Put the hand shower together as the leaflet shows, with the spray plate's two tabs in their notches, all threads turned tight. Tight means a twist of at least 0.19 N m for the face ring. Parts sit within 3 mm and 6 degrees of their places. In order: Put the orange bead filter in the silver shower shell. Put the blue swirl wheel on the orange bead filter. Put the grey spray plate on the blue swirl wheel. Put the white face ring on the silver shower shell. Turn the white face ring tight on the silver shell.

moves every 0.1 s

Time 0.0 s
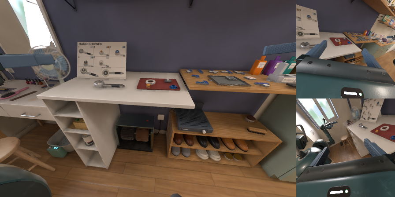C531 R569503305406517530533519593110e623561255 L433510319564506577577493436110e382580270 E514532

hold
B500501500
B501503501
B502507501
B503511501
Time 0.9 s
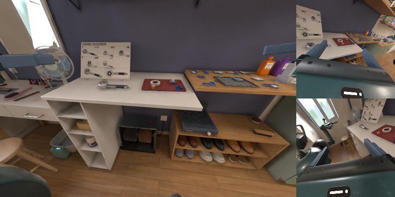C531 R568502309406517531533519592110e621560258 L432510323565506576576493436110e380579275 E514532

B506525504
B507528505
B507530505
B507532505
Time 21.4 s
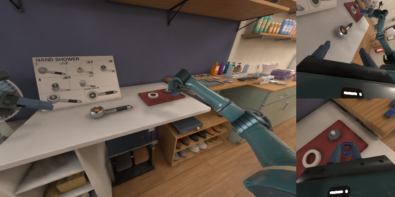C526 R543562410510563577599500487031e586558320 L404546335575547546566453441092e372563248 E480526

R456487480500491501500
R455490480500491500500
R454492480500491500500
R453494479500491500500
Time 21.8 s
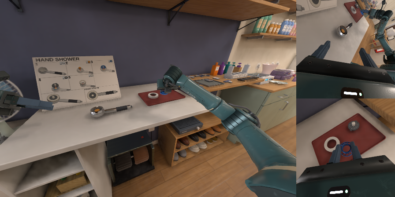C526 R520556401498563578600500502031e579558324 L404546335575547546566453441092e372563248 E480526

R453495478500491500500
R454496479500491500500
R453496479500491501500
R454497479500491500500
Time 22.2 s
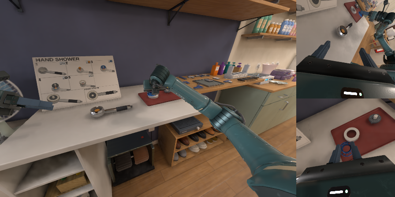C526 R500555391488563577599500516031e569558328 L404546335575547546566453441092e372563248 E480526

R454498479500491500500
R453498479499491500500
R454499479499491500500
R453500478500491500500
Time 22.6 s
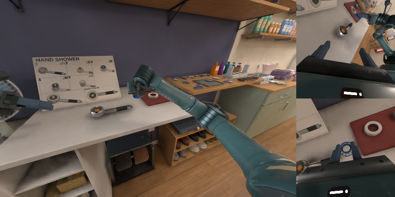C526 R479554382478563574596500529031e556557330 L404546335575547546566453441092e372563248 E480526

R453500479501491501500
R453500479500491501500
R454500479500491500500
R453501478500491500500
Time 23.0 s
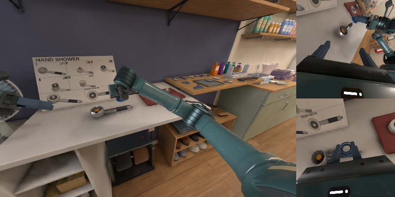C526 R458554373468563570591500542031e543556331 L404546335575547546566453441092e372563248 E480526

R454502479500491500500
R455503479500491500500
R457505480500491500500
R464507483500491501500
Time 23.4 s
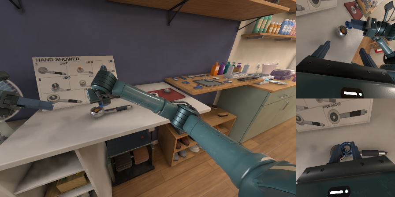C526 R438556364458563565584500554031e529555329 L404546335575547546566453441092e372563248 E480526

R473508487500491501500
R484508492500493500500
R491507496500496500500
R497504499500498500500
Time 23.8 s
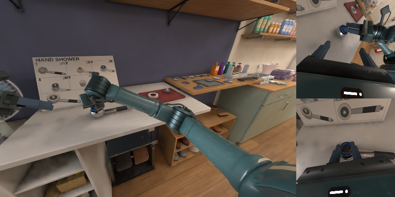C526 R432559361453563562579500561031e525557328 L404546335575547546566453441092e372563248 E480526

R500501500
hold
hold
R500503499
R500507499
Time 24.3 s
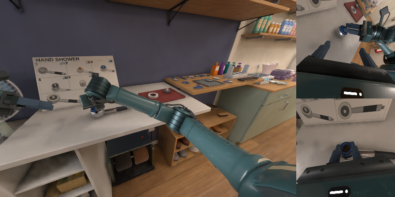C526 R431560361452563561579500561031e525557328 L404546335575547546566453441092e372563248 E480526

R500508499
R500507500
hold
R500501500
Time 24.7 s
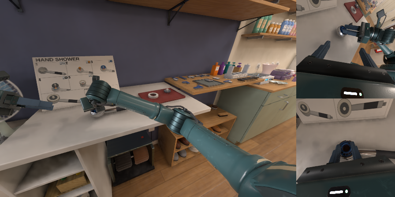C526 R431563361452563561579500561031e526559327 L404546335575547546566453441092e372563248 E480526

hold
hold
R500500500500500500510
R500500500500500500503
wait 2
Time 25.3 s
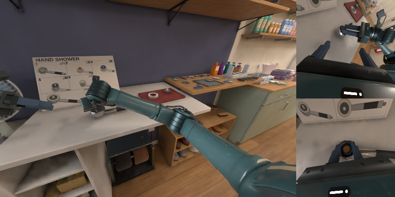C526 R431563361452563561579500561034e526559327 L404546335575547546566453441092e372563248 E480526

hold
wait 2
R500493500
R503486502
R515482509500502500500
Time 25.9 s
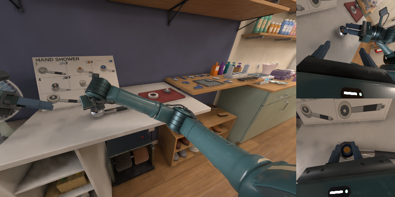C526 R432560361452563561579500561034e526557328 L404546335575547546566453441092e372563248 E480526

R529482518500504500516
R538484524500506500500
R542489527500508500500
R544493529500509500500
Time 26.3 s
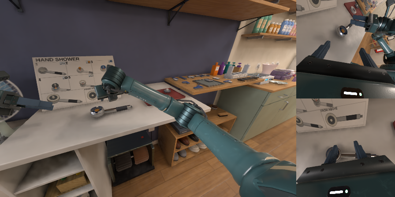C526 R447553370458563565584500554050e536554330 L404546335575547546566453441092e372563248 E480526

R545495529500509500500
R545497529500508500500
R546498529500508500500
R545499529500509500500
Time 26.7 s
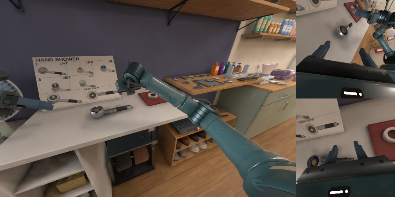C526 R468551383467563570590500543050e550555331 L404546335575547546566453441092e372563248 E480526

R544499529500509500500
R545499529500509499500
R545500529500508499500
R544500529500508500500
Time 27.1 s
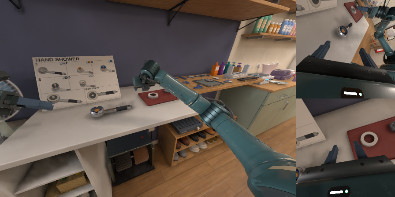C526 R488551396476563574595500531050e560554330 L404546335575547546566453441092e372563248 E480526

R546502530500509500500
R545502529500509500500
R544503530500509500500
R544504530501508500500
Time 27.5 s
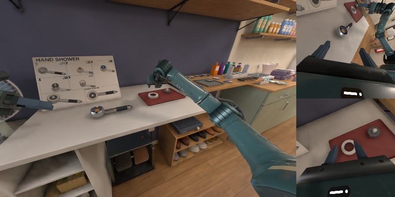C526 R508551409486563576598500517050e568554329 L404546335575547546566453441092e372563248 E480526

R543505529501508500500
R542507530500509500500
R540509530500509500500
R532510525500508499500
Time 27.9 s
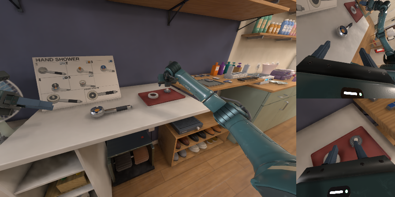C526 R527555422496563578600500505050e572553328 L404546335575547546566453441092e372563248 E480526

R524511520501508499500
R514510514501506500500
R506508508500504500500
R502505503
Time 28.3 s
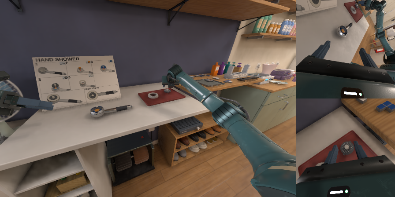C526 R535559429504563578600500495050e570553328 L404546335575547546566453441092e372563248 E480526

hold
hold
hold
R500503502500500500478
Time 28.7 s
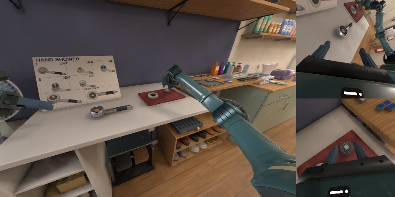C526 R535560429504563578600500495050e570554328 L404546335575547546566453441092e372563248 E480526

R500507504
R499511505
R500513506
R500511505
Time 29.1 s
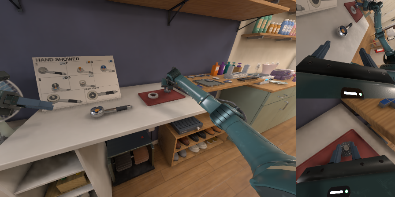C526 R535564431504563578600500495028e569555328 L404546335575547546566453441092e372563248 E480526

R500507503
hold
hold
R500500501500500500484
hold
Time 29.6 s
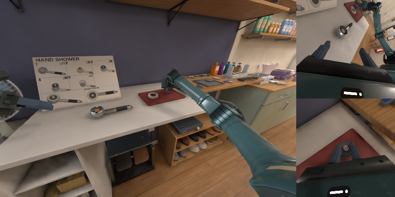C526 R535566432504563578600500495028e569555328 L404546335575547546566453441092e372563248 E480526

hold
hold
hold
hold
R497493498500498500500
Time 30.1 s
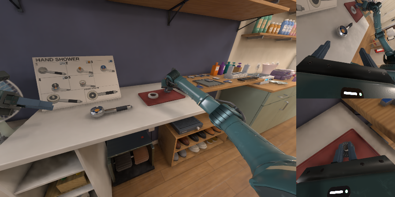C526 R535566432504563578600500495015e568555328 L404546335575547546566453441092e372563248 E480526

R493487495500496500500
R483483488500493500500
R472482480500491500500
R463484474500489500500
